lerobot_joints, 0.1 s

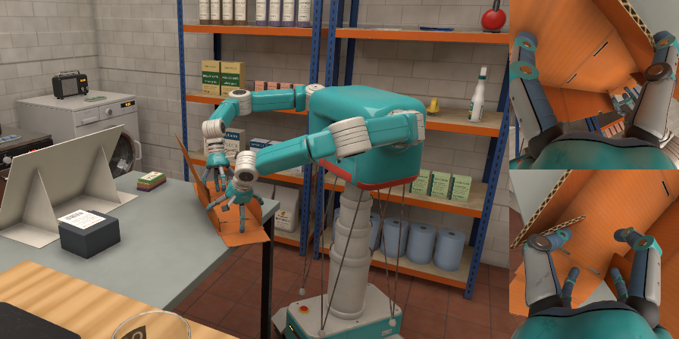R joints 82 40 -78 80 101 -63 56, 536 -80 845, 2 38 -93, 100 -7 -1, 83, tips 0 -48 123, 44 0 123, 0 48 125, -45 0 124. L joints 92 45 -101 74 -40 49 20, 550 108 854, -3 -56 -83, 100 -7 0, 126, tips 0 87 114, 87 0 114, 0 -87 114, -88 0 114. Torso joints 375. Base. Camera 976 1266 1424, -37 -87 -34, -92 39 2
{"right_j1.pos": 82.1, "right_j2.pos": 40.4, "right_j3.pos": -78.2, "right_j4.pos": 80.1, "right_j5.pos": 101.2, "right_j6.pos": -62.5, "right_j7.pos": 56.3, "right_grip.pos": 65, "right_thumb_x.pos": 0.0, "right_thumb_y.pos": -47.8, "right_thumb_z.pos": 123.5, "right_index_x.pos": 44.5, "right_index_y.pos": 0.0, "right_index_z.pos": 123.3, "right_middle_x.pos": 0.0, "right_middle_y.pos": 48.1, "right_middle_z.pos": 124.8, "right_ring_x.pos": -44.7, "right_ring_y.pos": 0.0, "right_ring_z.pos": 123.8, "left_j1.pos": 92.3, "left_j2.pos": 45.3, "left_j3.pos": -101.0, "left_j4.pos": 74.5, "left_j5.pos": -39.8, "left_j6.pos": 49.0, "left_j7.pos": 20.1, "left_grip.pos": 100, "left_thumb_x.pos": 0.0, "left_thumb_y.pos": 87.0, "left_thumb_z.pos": 113.9, "left_index_x.pos": 86.9, "left_index_y.pos": 0.0, "left_index_z.pos": 114.0, "left_middle_x.pos": 0.0, "left_middle_y.pos": -87.1, "left_middle_z.pos": 113.8, "left_ring_x.pos": -87.6, "left_ring_y.pos": 0.0, "left_ring_z.pos": 114.0, "t1.pos": 374.9, "forward.pos": 0.0, "left.pos": 0.0, "turn_left.pos": 0.0}

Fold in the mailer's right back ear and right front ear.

{"right_j1.pos": 83.2, "right_j2.pos": 41.0, "right_j3.pos": -79.2, "right_j4.pos": 80.4, "right_j5.pos": 102.5, "right_j6.pos": -62.3, "right_j7.pos": 56.1, "right_grip.pos": 73, "right_thumb_x.pos": 0.0, "right_thumb_y.pos": -53.8, "right_thumb_z.pos": 123.5, "right_index_x.pos": 52.5, "right_index_y.pos": 0.0, "right_index_z.pos": 123.3, "right_middle_x.pos": 0.0, "right_middle_y.pos": 52.1, "right_middle_z.pos": 123.8, "right_ring_x.pos": -52.7, "right_ring_y.pos": 0.0, "right_ring_z.pos": 123.8, "left_j1.pos": 91.5, "left_j2.pos": 45.2, "left_j3.pos": -100.6, "left_j4.pos": 74.4, "left_j5.pos": -39.5, "left_j6.pos": 48.7, "left_j7.pos": 19.4, "left_grip.pos": 100, "left_thumb_x.pos": 0.0, "left_thumb_y.pos": 86.0, "left_thumb_z.pos": 113.9, "left_index_x.pos": 84.9, "left_index_y.pos": 0.0, "left_index_z.pos": 115.0, "left_middle_x.pos": 0.0, "left_middle_y.pos": -86.1, "left_middle_z.pos": 114.8, "left_ring_x.pos": -79.6, "left_ring_y.pos": 0.0, "left_ring_z.pos": 119.0, "t1.pos": 375.0, "forward.pos": 0.0, "left.pos": 0.0, "turn_left.pos": 0.0}
